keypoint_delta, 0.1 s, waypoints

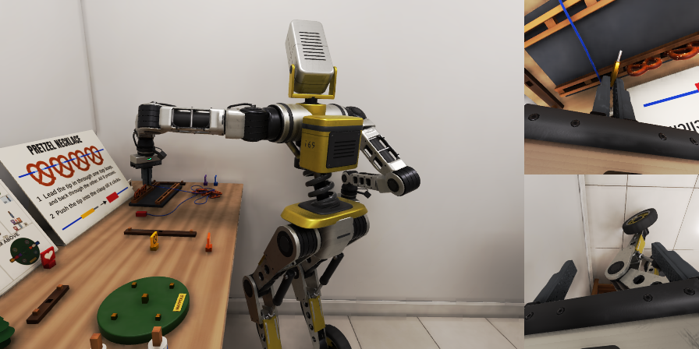R 398 547 1194, 1 100 1, 27 0 -96, 110. L -464 373 1139, -7 100 4, -62 -1 -78, 7. Base. Camera 1208, 1 27 96, 100 -4 0

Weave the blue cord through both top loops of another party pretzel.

R500500500 L473494503490498496463498493 B500500500
